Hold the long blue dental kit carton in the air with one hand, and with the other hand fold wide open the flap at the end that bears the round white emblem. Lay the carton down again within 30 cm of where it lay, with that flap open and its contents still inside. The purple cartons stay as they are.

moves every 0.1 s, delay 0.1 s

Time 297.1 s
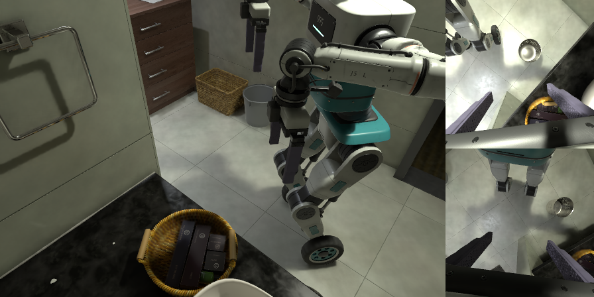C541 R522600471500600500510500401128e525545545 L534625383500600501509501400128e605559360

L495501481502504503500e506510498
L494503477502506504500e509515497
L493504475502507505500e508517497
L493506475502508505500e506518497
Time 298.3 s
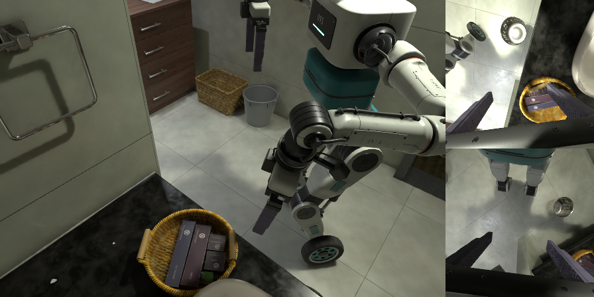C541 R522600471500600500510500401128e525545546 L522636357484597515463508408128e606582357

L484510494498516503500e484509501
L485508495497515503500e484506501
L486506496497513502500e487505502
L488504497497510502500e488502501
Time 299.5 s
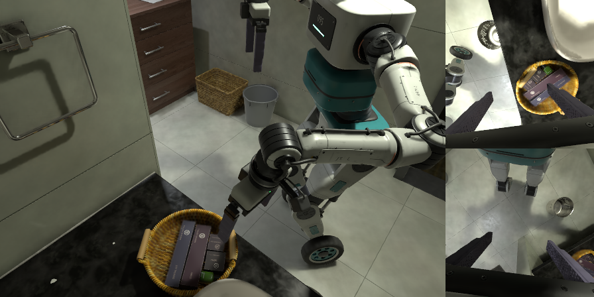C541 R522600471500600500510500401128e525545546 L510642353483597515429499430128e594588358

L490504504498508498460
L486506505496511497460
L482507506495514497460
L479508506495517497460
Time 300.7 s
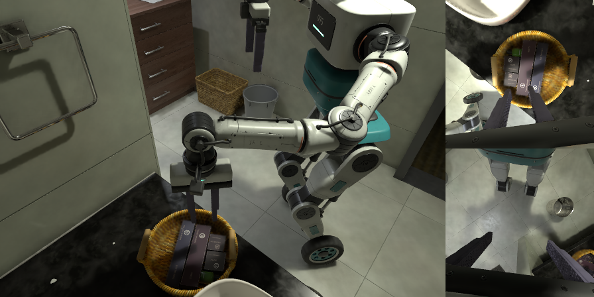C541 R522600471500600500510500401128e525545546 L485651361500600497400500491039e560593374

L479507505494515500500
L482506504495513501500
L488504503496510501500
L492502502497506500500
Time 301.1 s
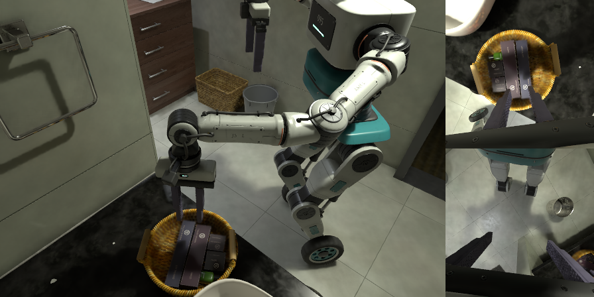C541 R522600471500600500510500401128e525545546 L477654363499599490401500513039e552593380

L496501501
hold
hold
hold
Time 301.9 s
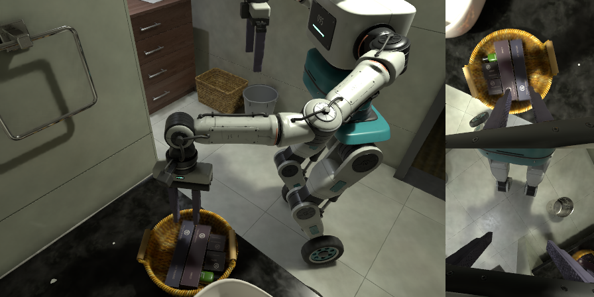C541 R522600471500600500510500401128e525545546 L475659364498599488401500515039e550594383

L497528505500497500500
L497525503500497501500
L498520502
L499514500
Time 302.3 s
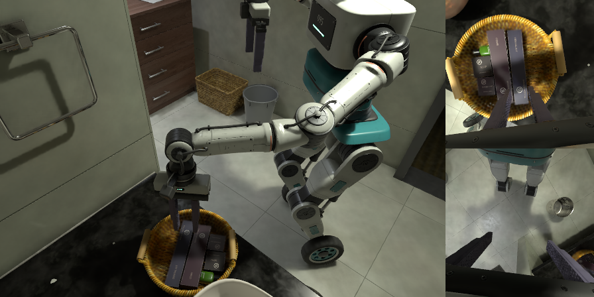C541 R522600471500600500510500401128e525545546 L473671365499599488401500511039e548599386

L499508500500500500500
L498503500
L495500501
L492499501
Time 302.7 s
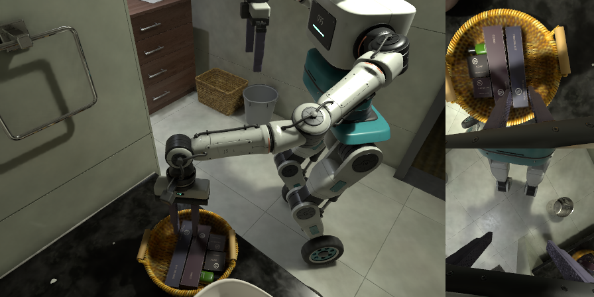C541 R522600471500600500510500401128e525545546 L473674366499599488401500511039e547600388

L493500501
L497501501
L499504500
L500509500
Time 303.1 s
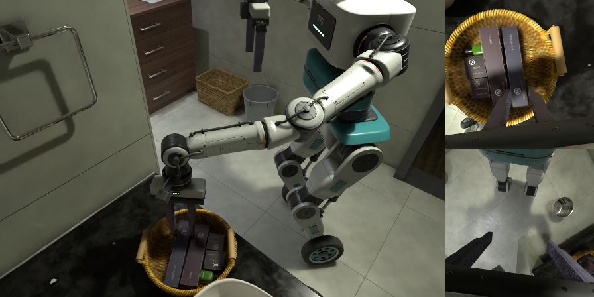C541 R522600471500600500510500401128e525545546 L470674366499599488401500511040e544599392

L500510500
L500510501
L501510501
hold
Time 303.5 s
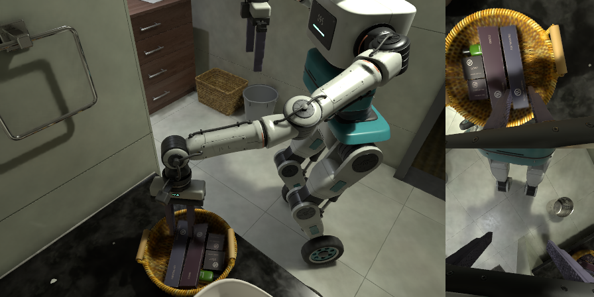C541 R523600471500600500510500401128e525545546 L470675366498599487401500511039e543599393

hold
L502509500
hold
hold
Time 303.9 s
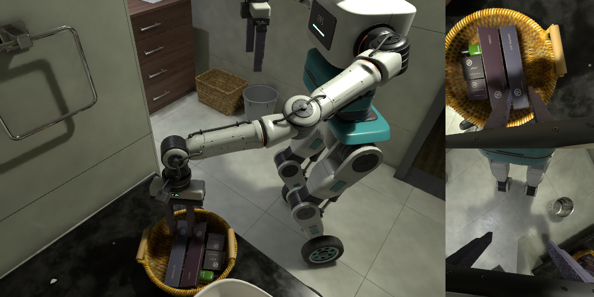C541 R523600472500600500510500401128e525545546 L470676366498599487401500511039e543599394

hold
hold
hold
L500494500
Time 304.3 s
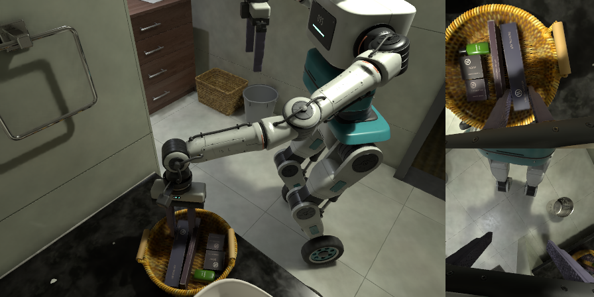C541 R522600471500600500510500401128e525545546 L470678366499599488401500511039e543600394

L499486500
L499481501
L500481503
L502481508e506494488
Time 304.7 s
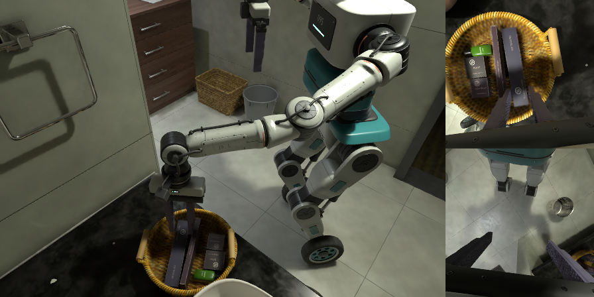C541 R522600471500600500510500401128e525545546 L470672366498599488401500511039e544598392

L503483512e507495488
L502490509e504498494
Le500498499
hold
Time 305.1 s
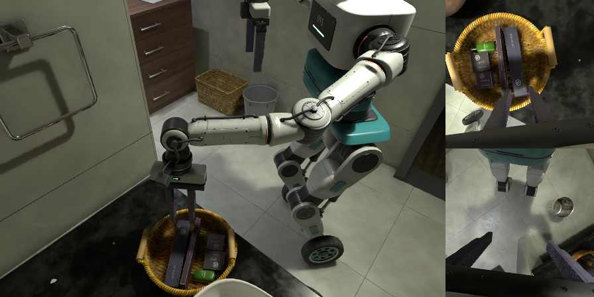C541 R522600471500600500510500401128e525545545 L471666370498599488401500511039e546597388

hold
L499509493500499500500
L498518486500498500500
L499519490
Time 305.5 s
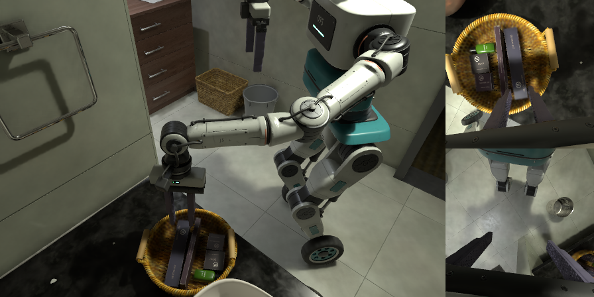C541 R522600471500600500510500401128e525545545 L471668368499599488400500509039e546597388

L500515497
L500513500
L500512499
L500510499
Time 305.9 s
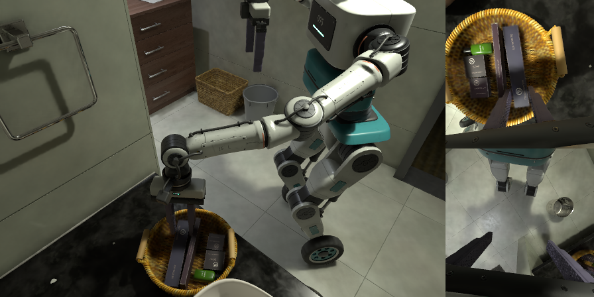C541 R522600471500600500510500401128e525545545 L470675366499599488400500509039e544598392

L500508500
hold
hold
hold
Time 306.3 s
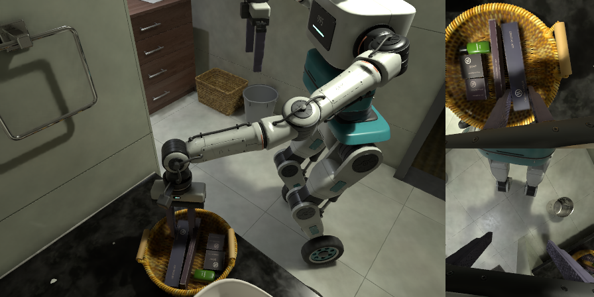C541 R522600471500600500510500401128e525545545 L470678366499599488400500509039e543600394

L501500500500501500497
L501500500500502500500
L501500500
L501500500500501500497
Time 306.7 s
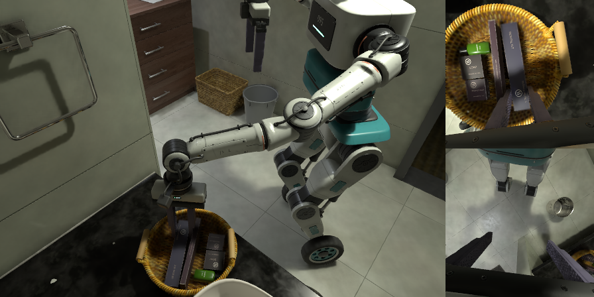C541 R522600471500600500510500401128e525545546 L471678366499599488401500511036e543600393

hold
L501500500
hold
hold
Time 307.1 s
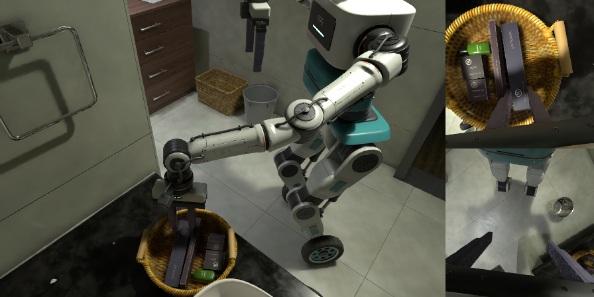C541 R522600471500600500510500401128e525545546 L471678366499599488401500511035e544600392

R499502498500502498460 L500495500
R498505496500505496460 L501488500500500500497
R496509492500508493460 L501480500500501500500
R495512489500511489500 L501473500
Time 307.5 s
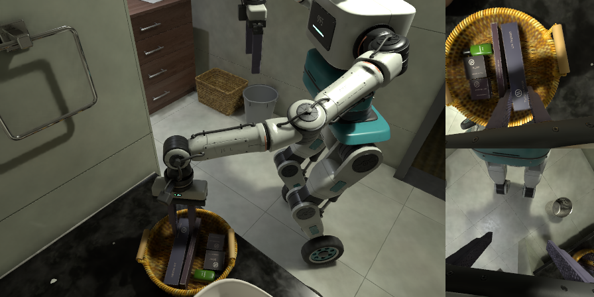C541 R522601470504600500505500400128e525546545 L471674366499599487401500511035e545600390

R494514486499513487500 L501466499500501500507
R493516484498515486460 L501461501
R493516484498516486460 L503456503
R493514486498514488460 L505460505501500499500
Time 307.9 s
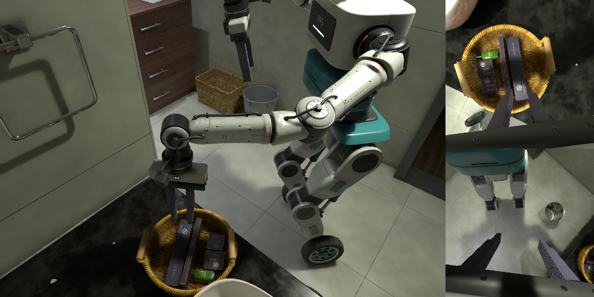C541 R519608464525597495483499401088e522554539 L472658366498599487401499513032e547595386

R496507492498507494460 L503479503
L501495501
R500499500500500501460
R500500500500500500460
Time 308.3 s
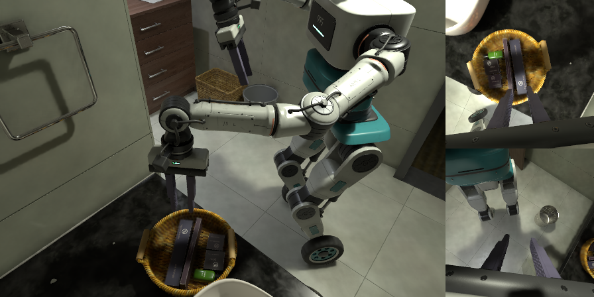C541 R517610461532594491474499403048e521559537 L473650367498599488401500513032e548591384

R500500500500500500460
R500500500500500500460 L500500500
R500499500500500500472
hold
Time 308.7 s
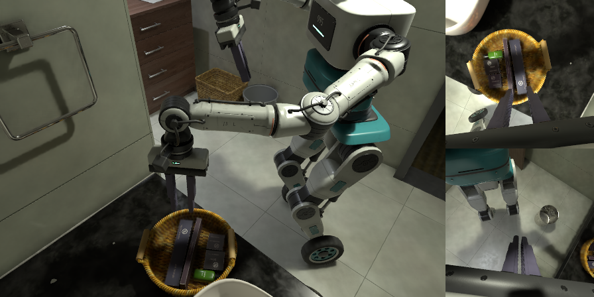C541 R517610461532594491474499403000e521559537 L473650367499599488401500513032e548591384

R500500500 L500503500500500500508
L499509500
L498517499
L496526499
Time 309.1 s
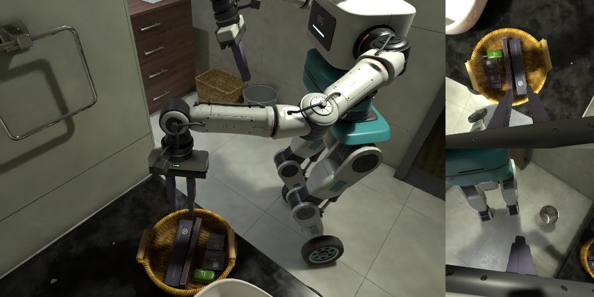C541 R517610461532594491474499403000e521559537 L473653367499599488401500513032e548591384

L496531500500499500500
L496531500
L497527499
L499522499
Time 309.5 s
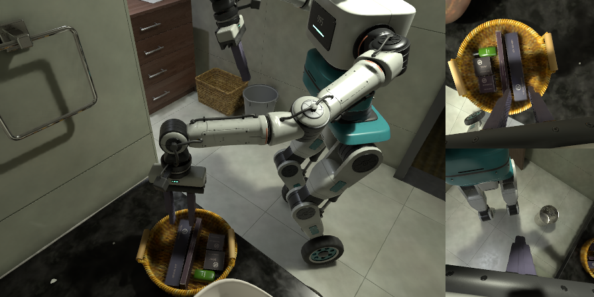C541 R517610461532594491474499403000e521559537 L471666367499599488401501512040e546596388

L500515500
L501509500
L502506500
L502506499
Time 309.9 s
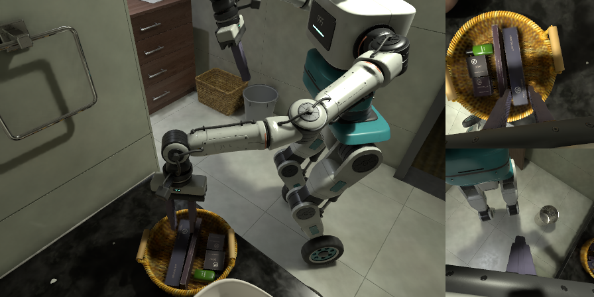C541 R517610461532594491474499403000e521559537 L471672367499599488401500512040e545599390

L501508499
L500510500
L499510501
L500508500
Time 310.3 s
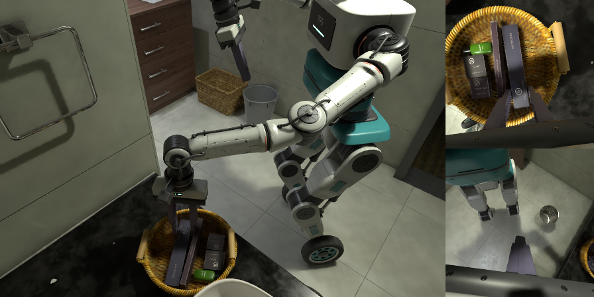C541 R517610461532594491474499403000e521559537 L471676367499599488401500512040e545600390

L500506500
hold
hold
hold
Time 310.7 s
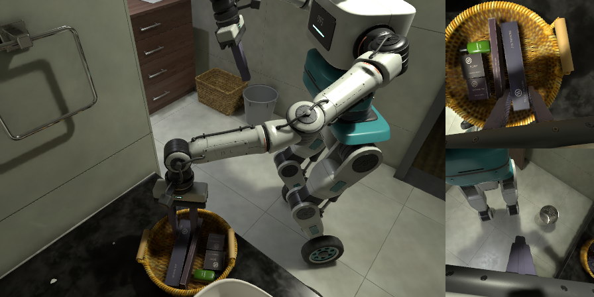C541 R517610461532594491474499403000e521559537 L471678367499599488401500512040e545601391

L500500500500500500497
L500500500500499500500
hold
hold
L500500500500500500497
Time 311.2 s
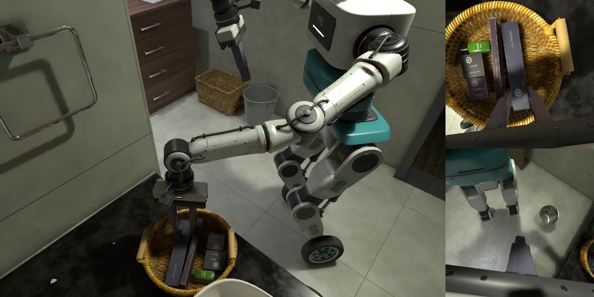C541 R517610461532594491474499403000e521559537 L471678367499599488401500511037e545601391

hold
L500500500500500500497
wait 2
R499502498499502499500 L500494500
R497505495499505496500 L500487500
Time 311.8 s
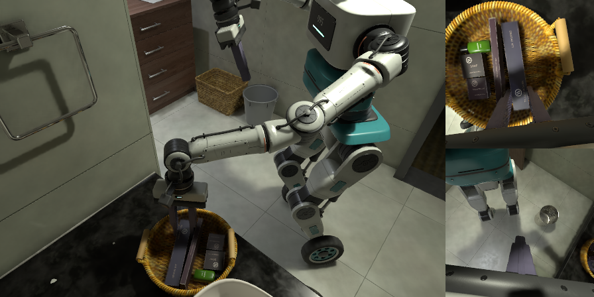C541 R517610461532594490474499404000e521559537 L472678367499599488401500511035e545601391

R495508491498508493500 L500480499
R495511487496511490500 L500475499
R493513484495514488500 L500468499
R491514482494515487500 L501462500
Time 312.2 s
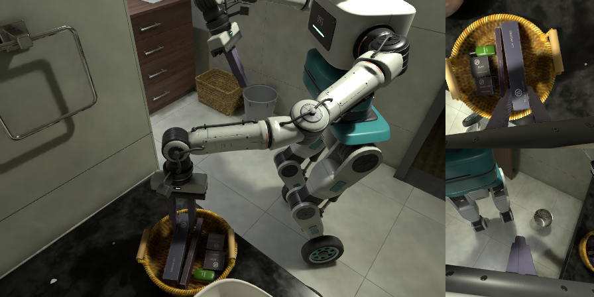C541 R515614456542589481460499408000e520564536 L471668366499599488401500511035e546598389

R491514480492515487500 L503457502
R490515480492516488500 L506456506501499500500e505481488
R489514481491516489500 L514467519503496500500e512489483
R488513480490516489500 L522480531504494500500e517504482
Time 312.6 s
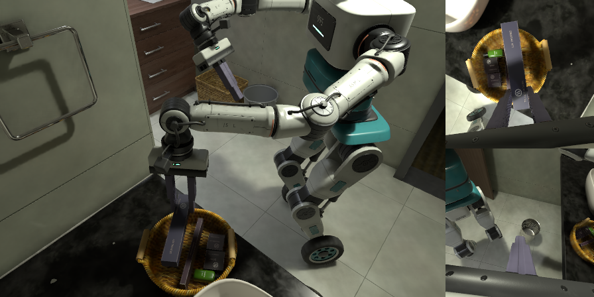C541 R511621447551576460439499421000e519575536 L473649369498599489400499509035e548591384

R488513480490516489500 L526488536504493499500e520509484
R488514480489516490500 L527491538505492499500
R488513481488516491500 L527492539505492500500
R487513481488516492500 L527492538505493500500e515503489
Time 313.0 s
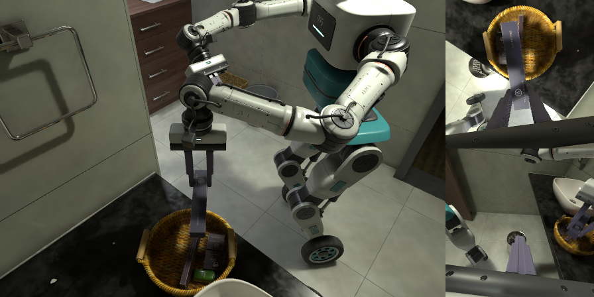C541 R505627438550559436422499438000e518586540 L485644385499600495400499498035e556594376

R486513481487516492500 L527493538506493499500e514496489
R486513481487516493500 L526493538506492499500e512493490
R485513481487516494500 L524493535505493499500e510493492
R485512482486516495500 L522493531504494499500
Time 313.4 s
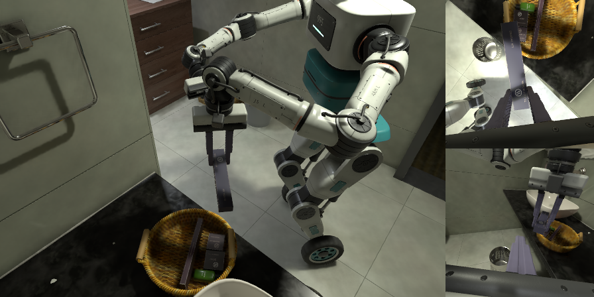C541 R499633430537539416409499459000e519600546 L497640401499600501401499487035e563593371

R486511484487515496500 L516495523504495499500
R488510486489513496500 L510498515503497499500
R491508489492509497500 L505500507
R494505494494506499500 L501500502
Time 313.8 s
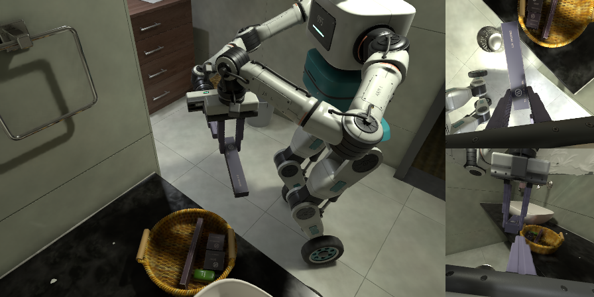C541 R493638423520521404402500479000e524614547 L503638409499600505402500481035e566592369

R497502498
hold
hold
hold
R503500494500500499500
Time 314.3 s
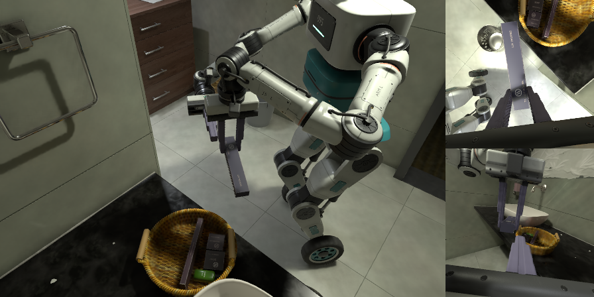C541 R492638422517517403401499483000e526618547 L503638410500600506402501481035e565592369

R505500489
R506500485 L500500500
R506501485
R506501491
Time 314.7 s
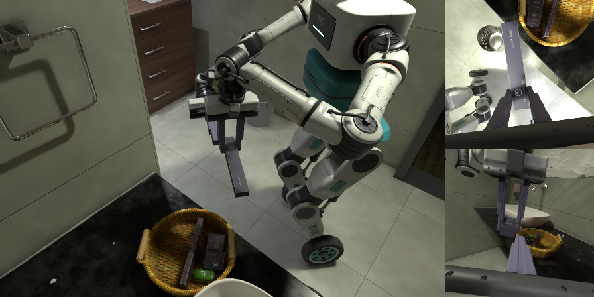C541 R494638417517517403401500483000e527618543 L503638410500600506402501481035e565592369

R505501498
hold
R502500501
hold
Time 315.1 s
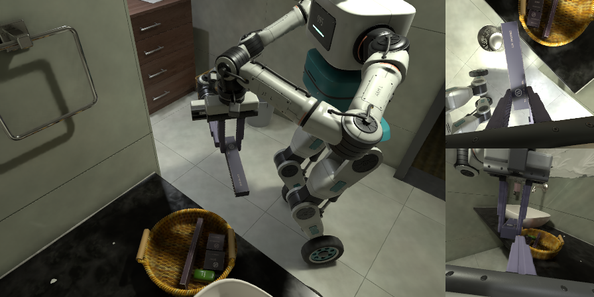C541 R495639416517517403401500483000e527618542 L503638410500600506402501482035e565592369

hold
R500500500
R498500501
R498499503
R498499505
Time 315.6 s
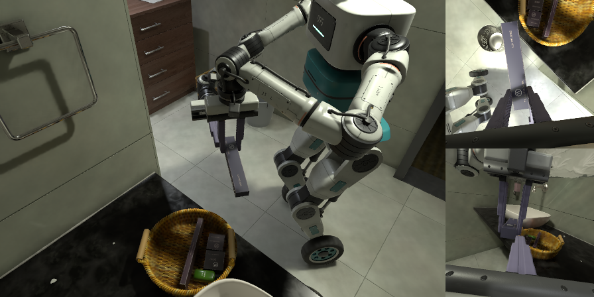C541 R495639416517517403401500483000e527618542 L503638410500600506402501482035e565592370

R500499504
R501500501
R501501497
R501501495
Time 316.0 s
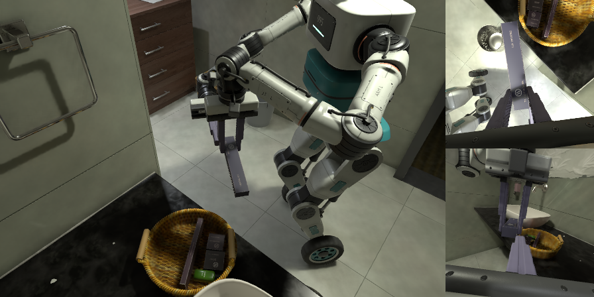C541 R495638417517517403401500483000e527618544 L503638410500600506402501481035e565592369

R501500497
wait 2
R501500499
R502500499
R503500500
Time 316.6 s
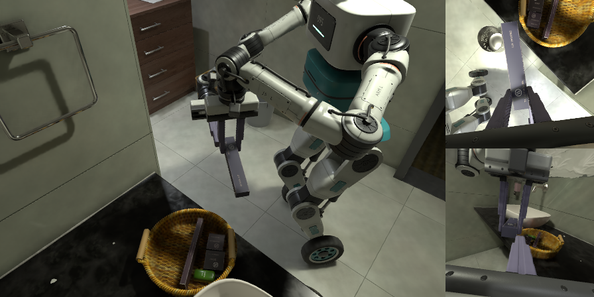C541 R495639416517517403401500483000e527618543 L503638409500600505402501481035e566592369

hold
R502499501
R502499503
R501499504
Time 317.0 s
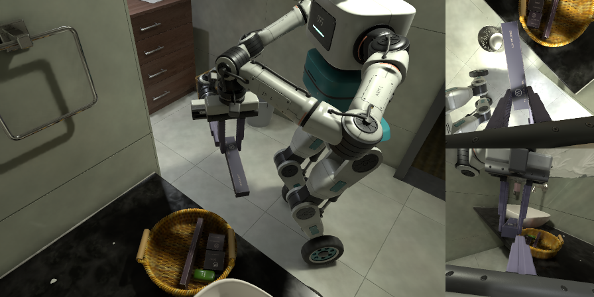C541 R495639417517517403401500483000e527618544 L504638410500600506402501481035e565592369

R500499504
R498499503
R497500501
R498500498
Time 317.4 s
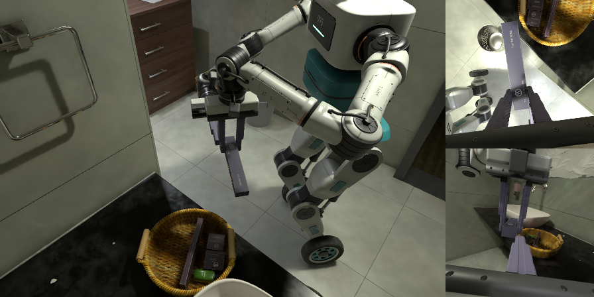C541 R495638418517517403401500483000e527618545 L503638410500600506402501482035e565592369

R500500495
R503500497
R504500500
R503500503
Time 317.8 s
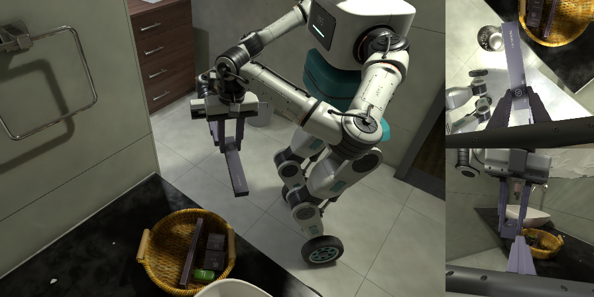C541 R495638417517517403401500483000e527618543 L503638410500600506402501481035e565592369

R502500505
R501499506
R501498506
R499499503
